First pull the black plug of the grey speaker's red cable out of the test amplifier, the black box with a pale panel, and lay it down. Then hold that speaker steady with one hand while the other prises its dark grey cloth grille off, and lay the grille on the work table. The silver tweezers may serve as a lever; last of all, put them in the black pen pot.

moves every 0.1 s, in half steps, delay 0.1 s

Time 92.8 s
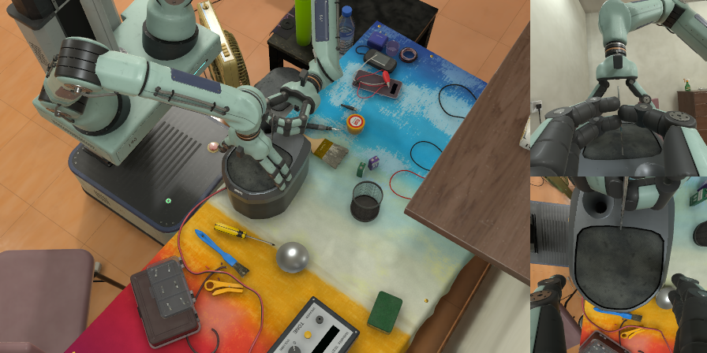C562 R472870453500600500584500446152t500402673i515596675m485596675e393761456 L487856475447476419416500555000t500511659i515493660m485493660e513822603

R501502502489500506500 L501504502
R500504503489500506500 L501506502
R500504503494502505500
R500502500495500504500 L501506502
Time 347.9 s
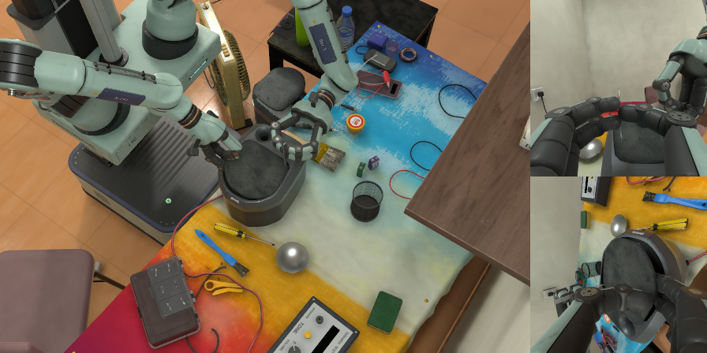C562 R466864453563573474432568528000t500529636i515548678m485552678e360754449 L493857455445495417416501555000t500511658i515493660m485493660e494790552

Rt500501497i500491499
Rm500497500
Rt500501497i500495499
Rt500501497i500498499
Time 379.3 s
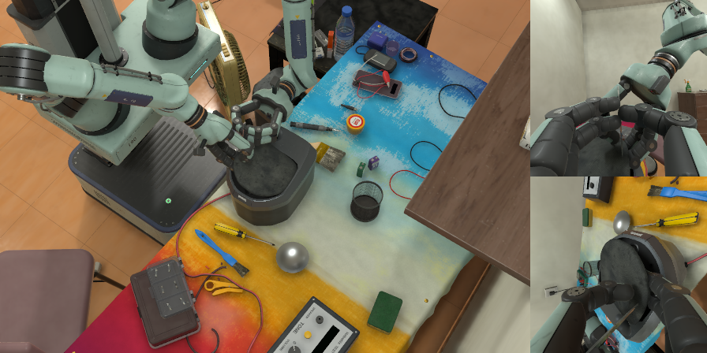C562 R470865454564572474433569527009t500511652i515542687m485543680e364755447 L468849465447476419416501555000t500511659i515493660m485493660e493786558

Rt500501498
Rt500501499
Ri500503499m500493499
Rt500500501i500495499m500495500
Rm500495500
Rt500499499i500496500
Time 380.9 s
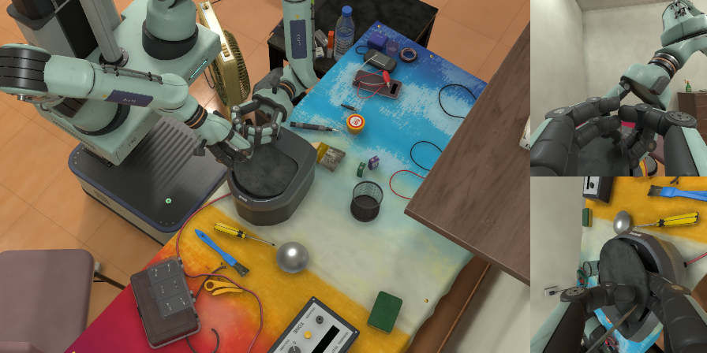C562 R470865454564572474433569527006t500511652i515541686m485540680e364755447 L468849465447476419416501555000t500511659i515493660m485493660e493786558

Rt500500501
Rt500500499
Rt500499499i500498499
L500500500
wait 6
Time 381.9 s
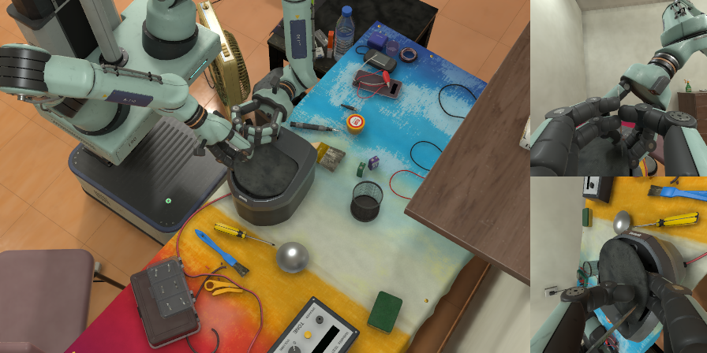C562 R470865454564572474433569527007t500510652i515539685m485539680e364755447 L468849465447476419416501555000t500511659i515493660m485493660e493786558

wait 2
Rt500501503
Rt500502500
Ri500499500
hold
R498498501
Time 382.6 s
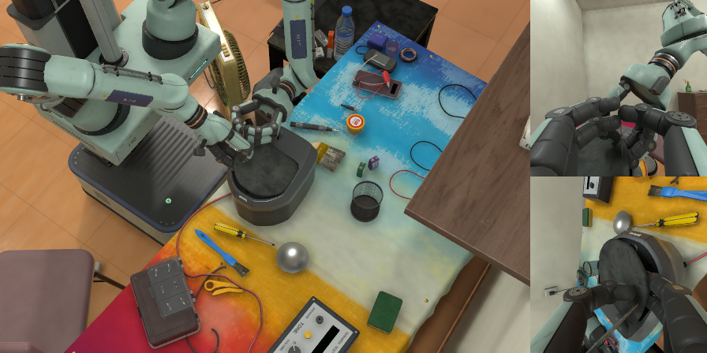C562 R470865454564572474433569527005t500512652i515539685m485539680e364755447 L468849465447476419416501555000t500511659i515493660m485493660e493786558

R497498502
R497500502
R496500501
R496500501
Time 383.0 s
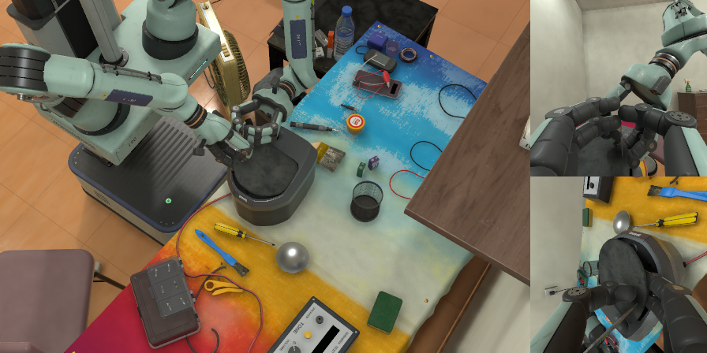C562 R469865454564572474433569527004t500512651i515539685m485539680e364755447 L468849465447476419416500555000t500511659i515493660m485493660e493786558

R496498501t500499503m500498500
R496500501
R497500502t500499504
Rt500500502
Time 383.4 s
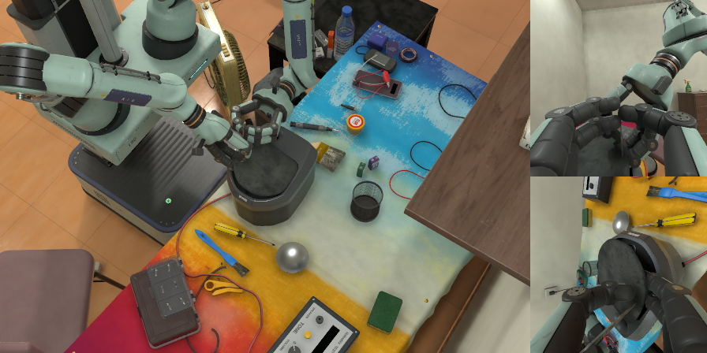C562 R469865454564572474433569527005t500511654i515539685m485538680e363755448 L468849465447476419416500555000t500511659i515493660m485493660e493786558

R498498501t500501498 L500502500
Rt500500497
Rt500500497
R500500500
R500500500 L502502499
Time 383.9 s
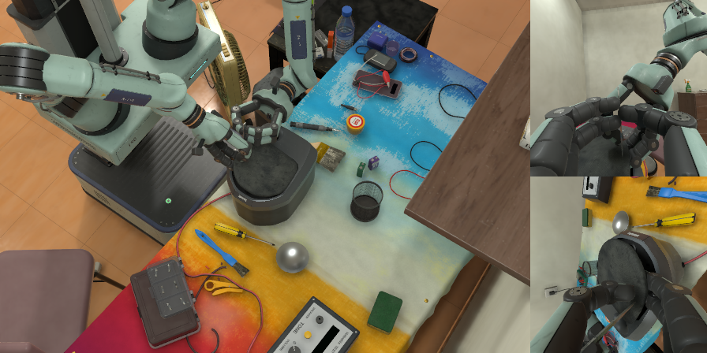C562 R468866454564572474433569527006t500511652i515539685m485539681e364755448 L468850465447476419416500555000t500511659i515493660m485493660e493786558

Ri500498499 L503504498
Rt500500501 L506504498
L510502497
L512502496
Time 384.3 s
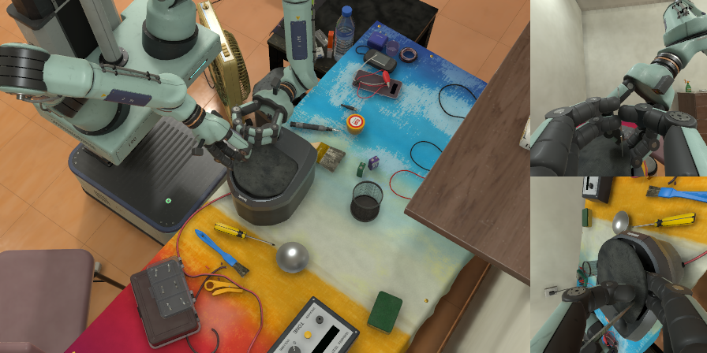C562 R468866454564572474433569527005t500511653i515538685m485539681e364755447 L468850464446476419417500555000t500511659i515493660m485493660e494787558

Rt500500502 L512504496
Rt500500503 L512504496
Rt500500502 L510502497
Rt500500498i500499499 L508502497
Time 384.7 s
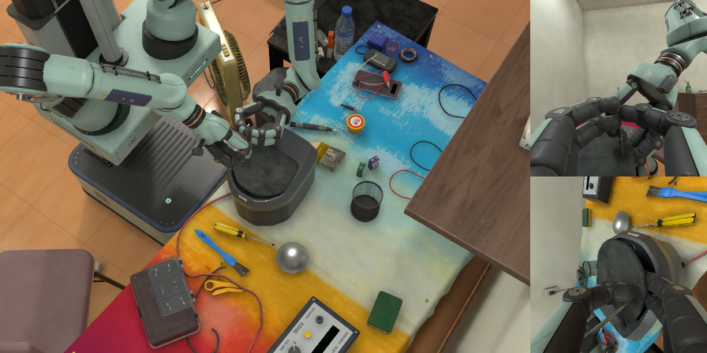C562 R469866454564572474433569527005t500511655i515538684m485539681e364755447 L471850463446476419417500555000t500511659i515493660m485493660e494788558

hold
hold
Rt500501498i500499500
Rt500497502
Ri500499500
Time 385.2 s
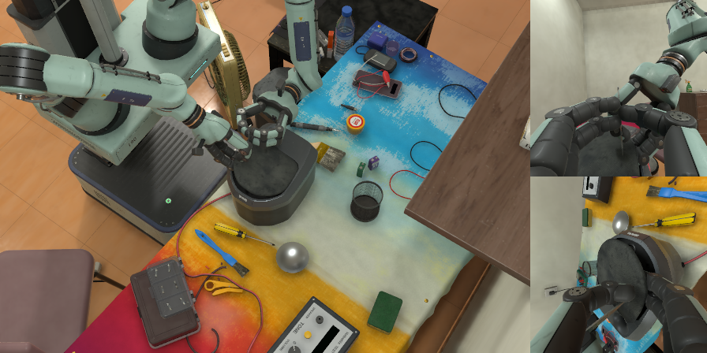C562 R469866454564572474433569527004t500512652i515537684m485539681e364755447 L471850463447476419416500555000t500511659i515493660m485493660e494788558

Rt500497503 L500500500
Rt500499502
Rt500500502i500499499
Rt500500502
Rt500499503
Rt500500502i500499500
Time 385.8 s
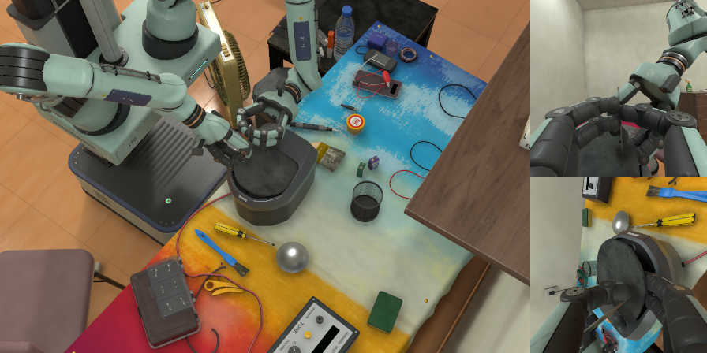C562 R469866454564572474433569527006t500509657i515536683m485539681e364755447 L471850463447476419416500555000t500511659i515493660m485493660e494788558

Rt500500498
hold
hold
Ri500481496m500485499
Rm500486499
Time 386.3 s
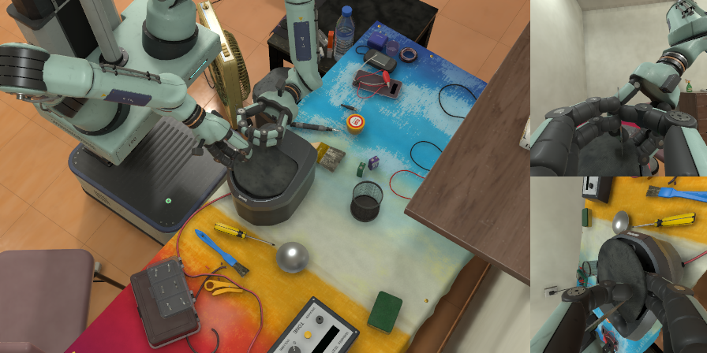C562 R468866454564572474433569527005t500509655i515533683m485538681e364755448 L471850463447476419416501555000t500511659i515493660m485493660e494788558

Ri500481496
Ri500482495
Rt500500501i500482494 L500502500
Ri500482494
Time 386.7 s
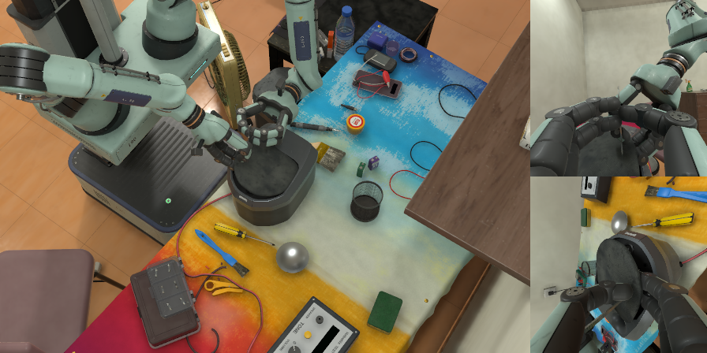C562 R468866454564573474433569527000t500509655i515524681m485530681e364755447 L471850463447476419416501555000t500511659i515493660m485493660e494787558

Ri500482494 L498500501
hold
L498500501
hold
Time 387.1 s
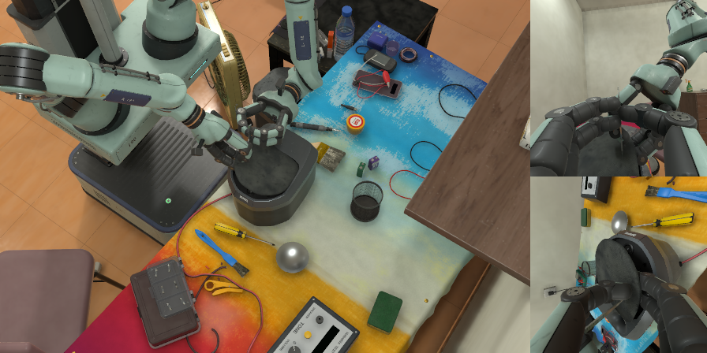C562 R468866454564573474433569527000t500507656i515521680m485530681e363755448 L471849463447476419416501555000t500511659i515493660m485493660e494787558

Rt500502497 L500500500
Rt500500498
Rt500499498
Rt500502495m500494498
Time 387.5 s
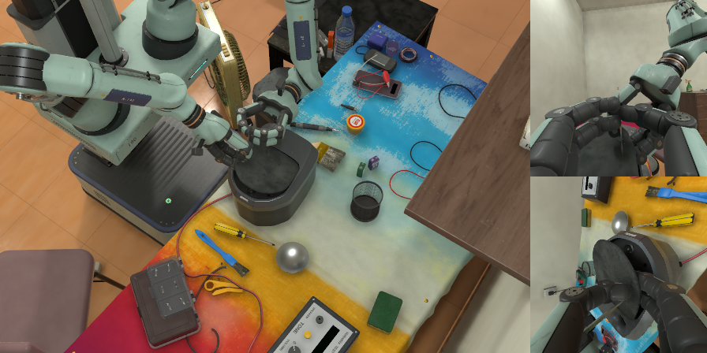C562 R468866454564573474433569527000t500506654i515519680m485530681e363755448 L471849463447476419416501555000t500511659i515493660m485493660e494787558

R500496500t500504494
Rt500507492i499487495 Li500519486
R500494503t500509492i499487495m500494499
R500494503t500510494i499488495 L500500500
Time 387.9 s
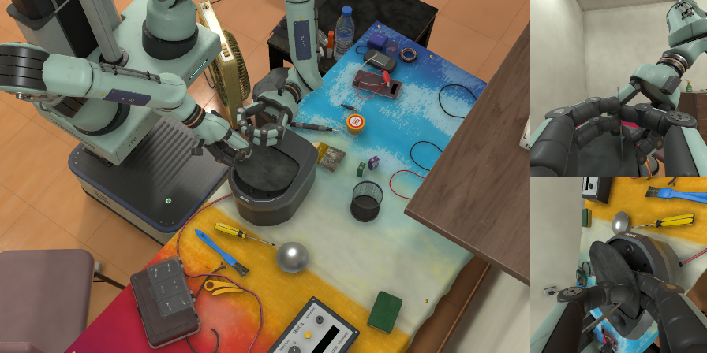C562 R468866454564572474433569527000t500510648i515516679m485530681e363755448 L471849463447476419416501555000t500511659i515493660m485493660e494787558

R501492502t500509499i499488495m500493498
R500492500 L500500500
R500492500
R498492501t500487513 L500500500
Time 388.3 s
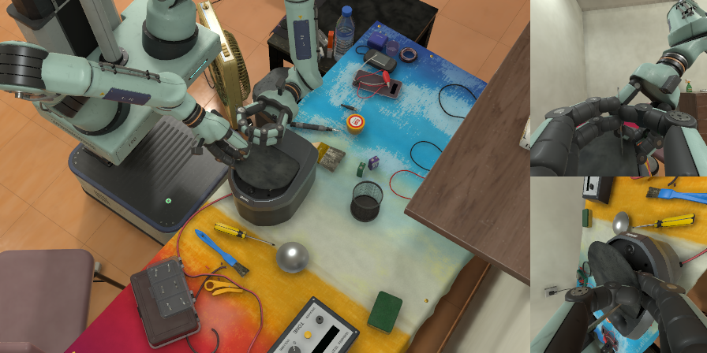C562 R468865454564572474433569527000t500516646i515518679m485532681e363754448 L471849463446476419417500555000t500511659i515493660m485493660e494787558

R500492503t500483513
R500492503t500484511 L500500500
Rt500485507
R500494500t500494501 L500500500
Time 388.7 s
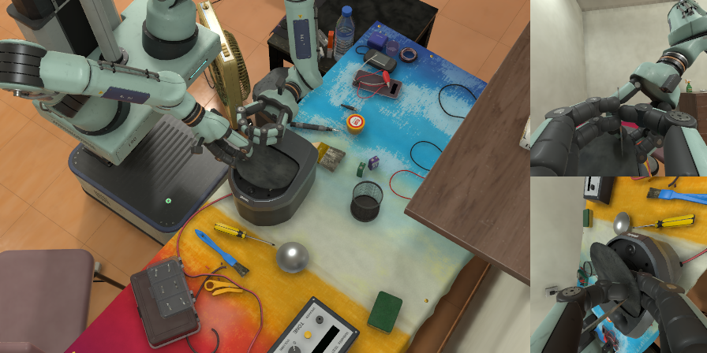C562 R468864454564572474433569527000t500500656i515515678m485531681e362754449 L471848463447476419416501555000t500511659i515493660m485493660e494786558

R500492500t500504495i500488495m500491498
L499500498
hold
L500502500
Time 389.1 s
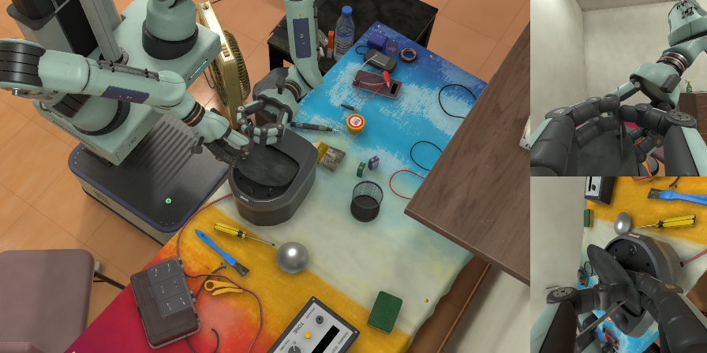C562 R468863454564572474433569527000t500501653i515512677m485531681e362754449 L471848463446476419416501555000t500511659i515493660m485493660e493786559

L500500500
hold
R498498501 L499498498
L500490500500500500500
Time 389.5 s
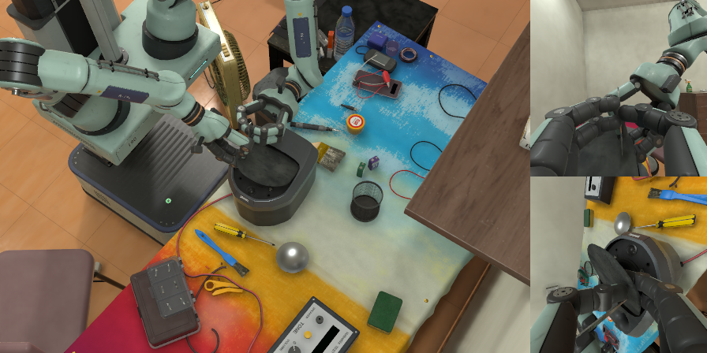C562 R468863454564572474433569527000t500502653i515512677m485530681e361754449 L472847463447476419416501555000t500511659i515493660m485493660e493785559

L500486500
Ri500488495m500494498 L500492500
Ri500487494m500497499 L500502500
Ri500486494m500499500
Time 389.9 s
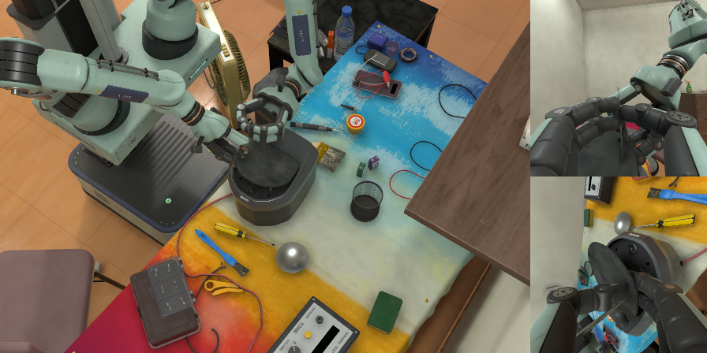C562 R468863454564572474433569527000t500502653i515512677m485527680e361754450 L471846463446477419416501555000t500511659i515493660m485493660e493784560

Ri500485493 L500500500
L500498500
Rt500502499m499497499
hold
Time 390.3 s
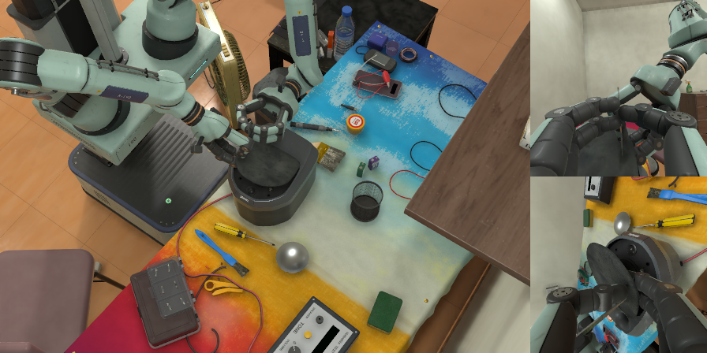C562 R468863454564572474433569527000t500502653i515512677m485527680e361754450 L472846463447476419416501555000t500511659i515493660m485493660e493784560

L500500500
hold
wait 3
L500502500
hold
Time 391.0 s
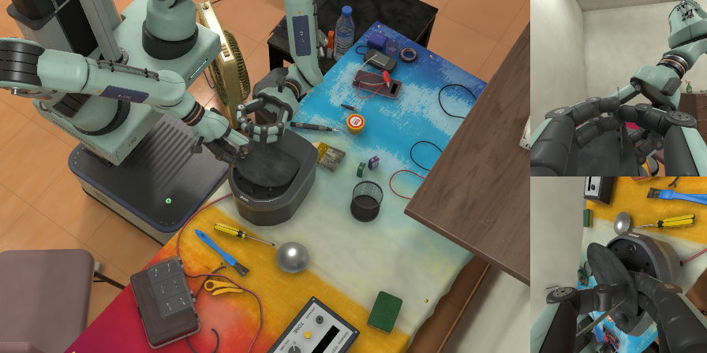C562 R468863454564572474433569527000t500501653i515512677m485527680e361754450 L472846463446476419416501555000t500511659i515493660m485493660e493785560

L500500500
Li500520486m500520486
hold
hold
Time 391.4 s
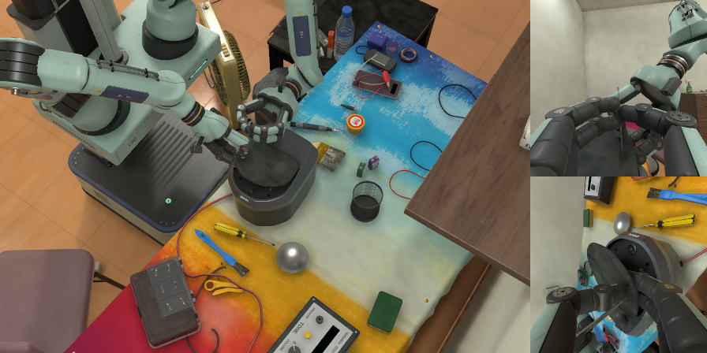C562 R468863454564572474433569527000t500501653i515512677m485527680e361754450 L472846463446476419416501555000t500511659i515493660m485493660e493785560

R500496500
R500494500
R500490500 L500494500
R500486500 L500490500
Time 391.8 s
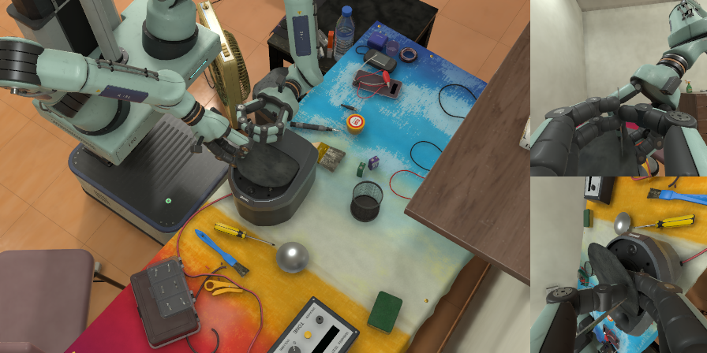C562 R468862454564572474433569527000t500501653i515512677m485528680e361753450 L472845463447476419416501555000t500511659i515493660m485493660e493784560

R500482503 L498486501
R500480503 L498484501
R500476500 L500480500
R500472500 L500478500
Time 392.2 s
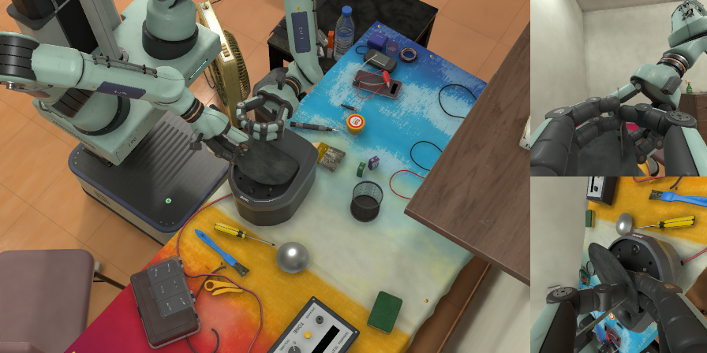C562 R468858455564572474433569527000t500501653i515512677m485528680e358752453 L472842463447476419416501555000t500511659i515493660m485493660e491782561

R500472500m500496499 L500476500
R498474501 L498478501
R498476501 L500480500
R500478500 L500480500
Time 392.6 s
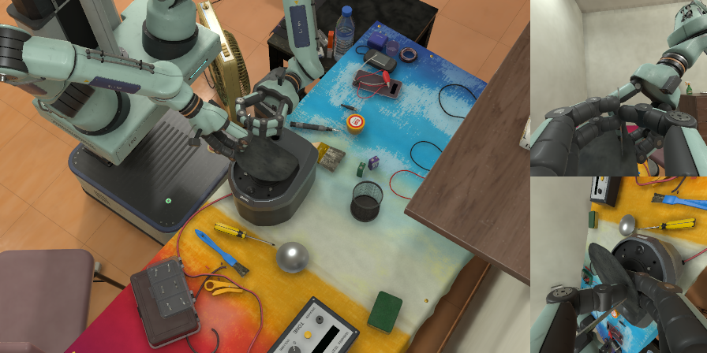C562 R468853455564572474433569527000t500501653i515512677m485528680e354750456 L471837463446476419416501555000t500511659i515493660m485493660e490779564

R500482500 L502478503
R500486500 L503476508
R498490501 L509472515
R500492500 L514472522
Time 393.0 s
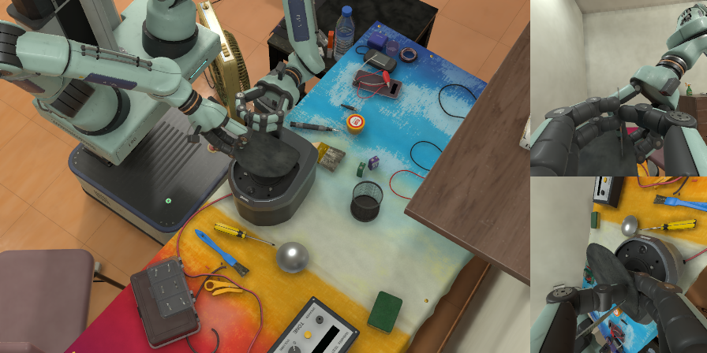C562 R468850455564572474433569527000t500501653i515511677m485527680e352749457 L472832465447477419416501555000t500511659i515493660m485493660e488775567

R500494500 L518474527
L518480529e491486522
L518486527
L513490520
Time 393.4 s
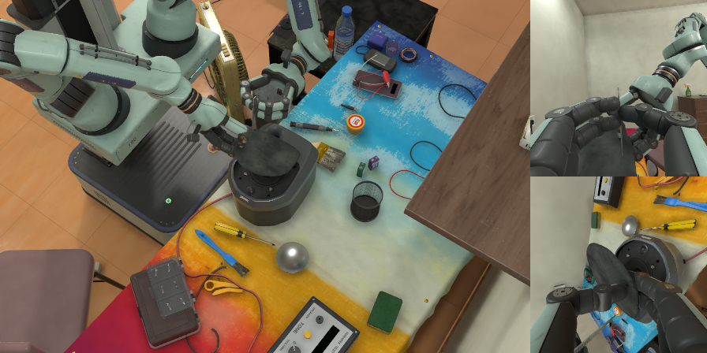C562 R468849455564572474433569527000t500501653i515511677m485527680e352749458 L476828471447477419416501555000t500511659i515493660m485493660e486772572

L509494511
hold
L500500500
hold
hold
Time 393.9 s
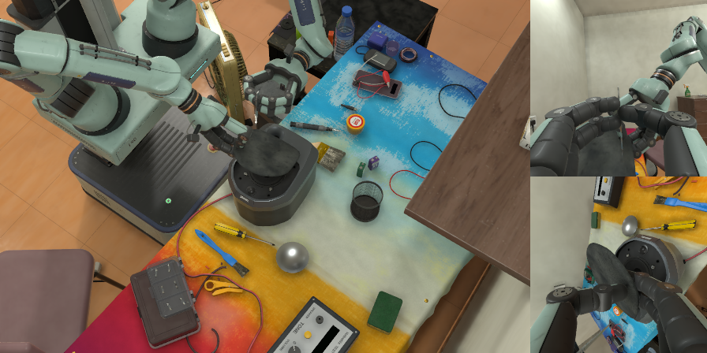C562 R468849455564572474433569527000t500501653i515511677m485527680e352749458 L477827472446476419416501555000t500511659i515493660m485493660e486772573

R515496486 L510498510502494499500
R531494471 L524498522506488498500
R551496455502502499500 L540500532512480499500
R566500444505504496500 L551502537516476498500
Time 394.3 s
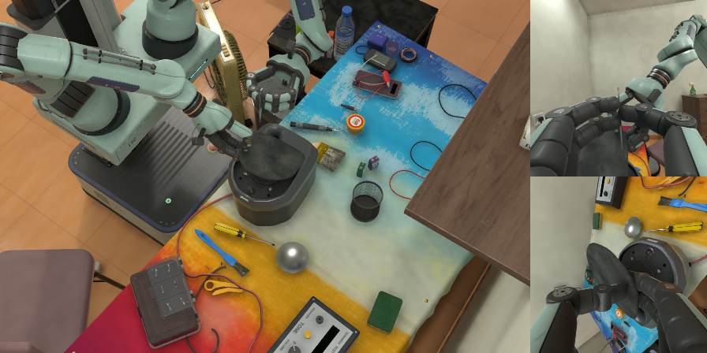C562 R474849449564573474433569528000t500501653i515511677m485527680e356751454 L482827476453480414412499548000t500511659i515493660m485493660e484769578

R574504435508506494500 L557504532517474499500
R574512433511508494500 L561506524517472499500
R576520434514510492500 L561510511519472498500
R576526434515512491500e557548443 L563514500518472497500
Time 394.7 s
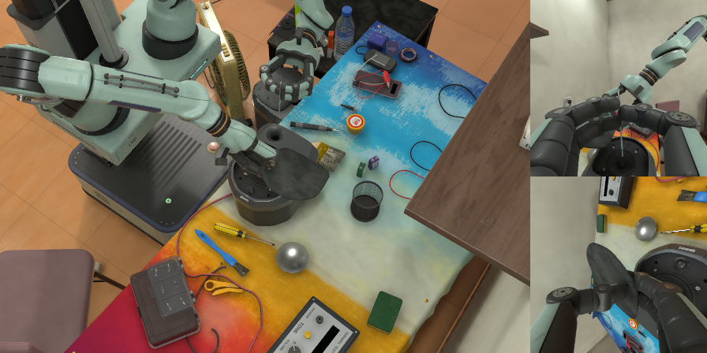C562 R490851436565572476437569537000t500501653i515511677m485527680e367758444 L495829481471492405405495529000t500511659i515493660m485493660e478763585

R574528435518512491500 L560518486516474498500
R574530435520514490500 L559522478514474499500
R575530437519514488500 L555524470514476499500e490494477
R575530437519514488500 L553524464514478499500
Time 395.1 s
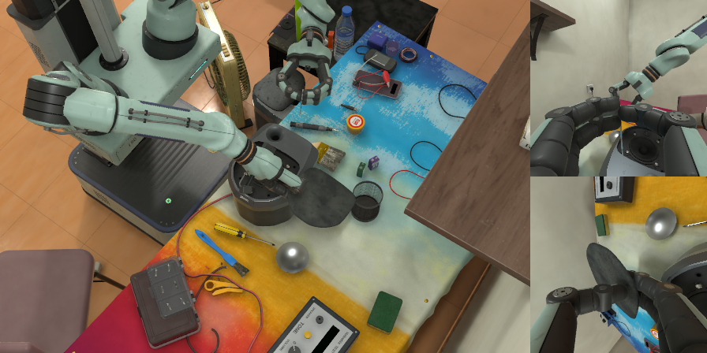C562 R506858423567571480445566552000t500501653i515511677m485527680e379769433 L508833477489503401401494511000t500511659i515493660m485493660e476761583

R574530435519514488500 L551524461514478499500
R572534439520514490500 L551524461514476499500
R567542446517512489500 L550524464513476497500
R559554452515512491500e547574466 L549524462513478497500
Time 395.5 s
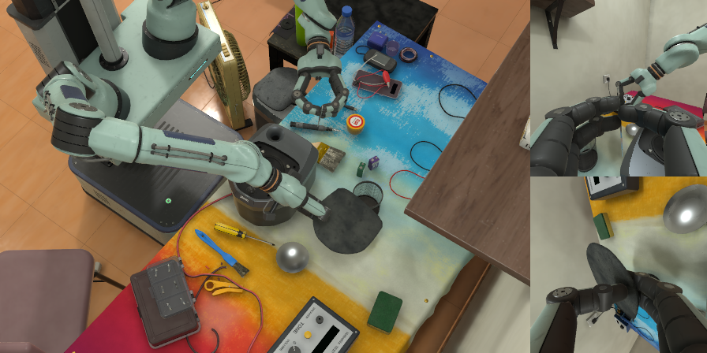C562 R521866410570569483455561565000t500501653i515511677m485527680e390783425 L519839469505513401400495495000t500511659i515493660m485493660e475762577

R548566463510508493500 L551526461514478499500
R536574475506506495500 L551524461514478499500
R525578486 L551524461513478497500e493506455
R517580492502502496500 L552524463512478499500e492506451
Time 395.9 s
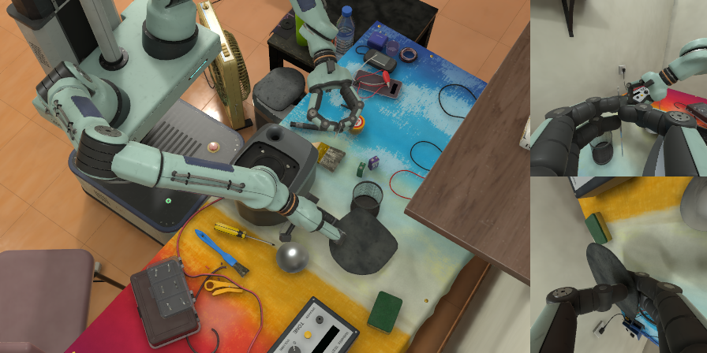C562 R529881404571568484460558571000t500501653i515511677m485527680e399796421 L531844461519522404402497479000t500511659i515493660m485493660e475763569

R510582497 L549524462513478500500
R509580498 L548522463512478499500
R507568500500500500500 L536516472510482497500
R504556499 L525512480507488500500
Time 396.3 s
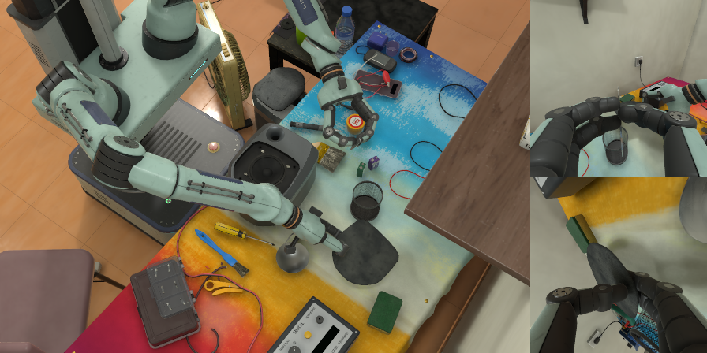C562 R531898404572568484461558571000t500501653i515511677m485527680e404805420 L541849453533529410406500466000t500511659i515493660m485493660e474765559

R500538500 L513504490
R500526500
R502518499
R500516500 L498500501502498499500
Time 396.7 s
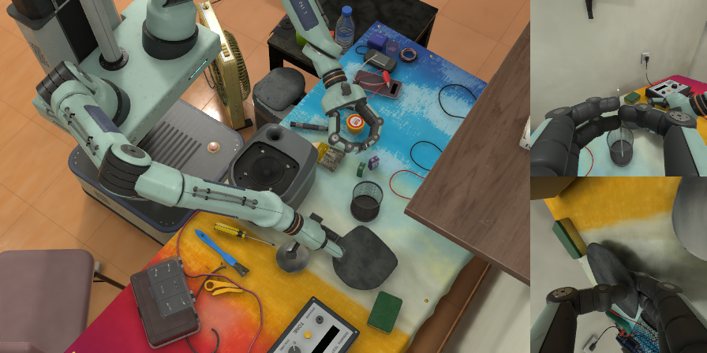C562 R531904404572568484461558571000t500501653i515511677m485527680e405811418 L542850452535531411407500464000t500511659i515493660m485493660e474766558

R500510500
L500500500500500500500
L500498500
hold
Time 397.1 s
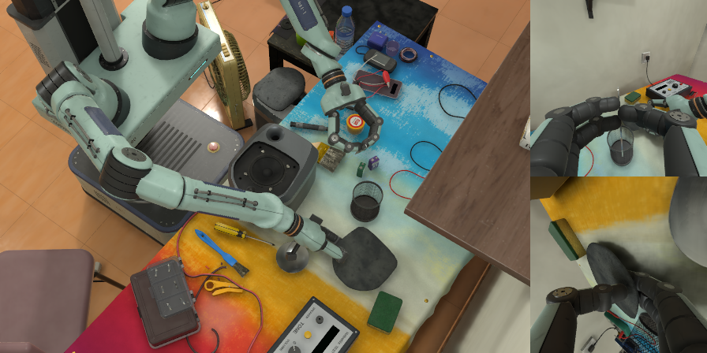C562 R531906404572568484461558571000t500501653i515511677m485527680e405812418 L543850452535531412407500463000t500511659i515493660m485493660e473766558

hold
hold
R504498495496500505500t500502499i500489495m500498499e511492511
R507492490493500508500t500501500i500496499m500499500e525480526
R510486493493500510500t500499500i500501500m500501500e525476529
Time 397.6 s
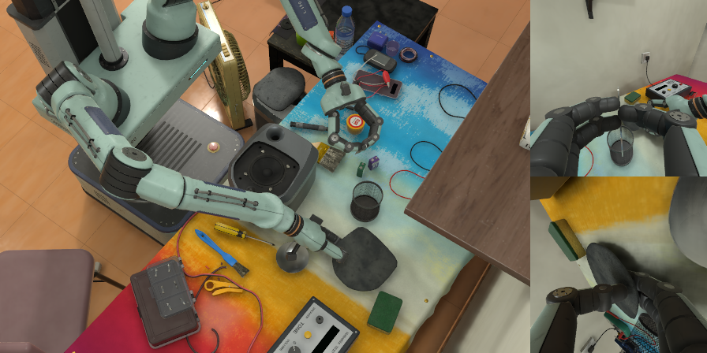C562 R531906403570569483460559570000t500501653i515512677m485527680e408810420 L542850452535531412407500463000t500511659i515493660m485493660e473766558

R506488498493500510500e521482524
R503492500493500510500t500499500m500502500
R501492502493500510500t500499501i500500499
R503492500493500510500t500488511i500505500m500503500 L500500500
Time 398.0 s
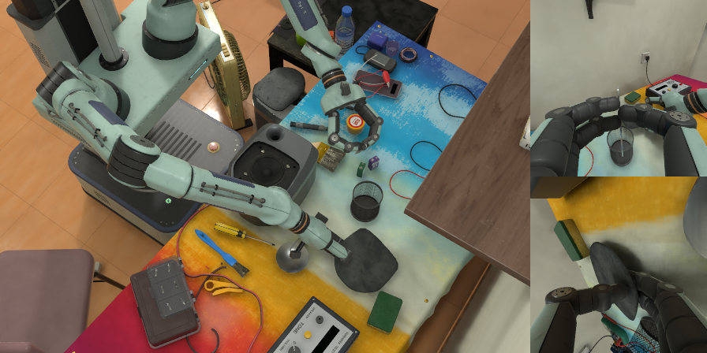C562 R532904402564574479454559567000t500500653i515514678m485529680e411807424 L542850452535531412407500463000t500511659i515493660m485493660e473766558

R502492503495500509500t500470520i500515500m500505499
R502492503495500509500t500459521i500524500m500507499
R502490503493500510500t500467513i500521500m500508498
R502490503493500510500t500478505i500517500m500510499
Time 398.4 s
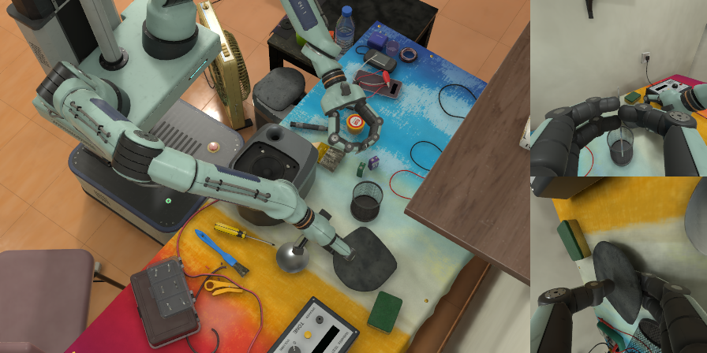C562 R533902403560576476451559564041t500468673i515531678m485534679e414806427 L542850452535531412407500463000t500511659i515493660m485493660e473766558

R502492503493500510500t500486501i500512500m500510499
R502490503493500510500t500487501i500511501m500511500
R505490506493500510500t500487501i500511501m500511500
R504494505495500509500t500487501i500511500m500512500
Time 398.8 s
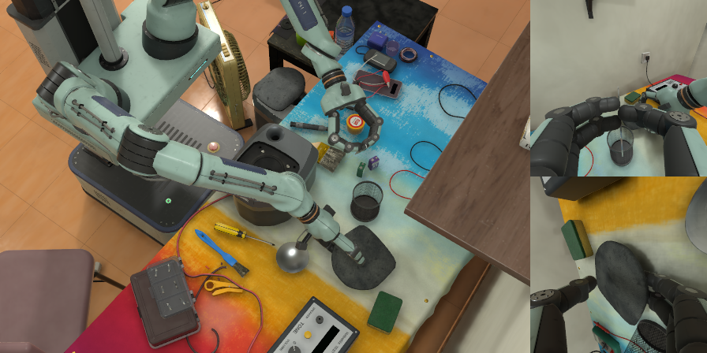C562 R533900403553580472446558561079t500446677i515548679m485547678e417805430 L542850452535531412407500463000t500511659i515493660m485493660e473766558

R504498505495500509500t500488500i500511500m500512500
R504500505493500510500t500488500i500512500m500512500
R505498506493500510500t500488500i500512500m500512500
R503498508493500510500t500488500i500512500m500512500
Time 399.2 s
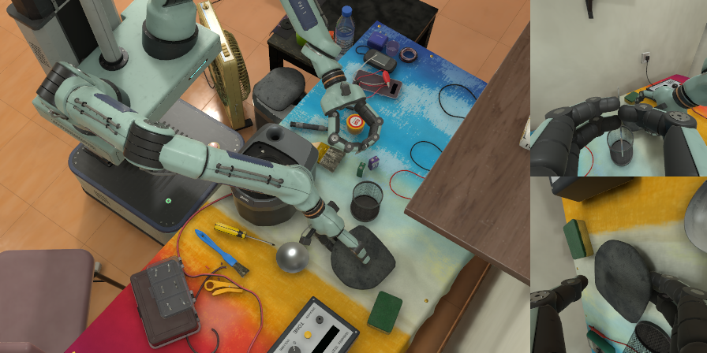C562 R534900404549582469442557558104t500434677i515560679m485560679e420806434 L542850452535531412407500463000t500511659i515493660m485493660e473766558

R501496504493502510500i500509499
R502498509493500510500t500496499
R499500511495500509500t500500499
R494502512496500505500t500502500
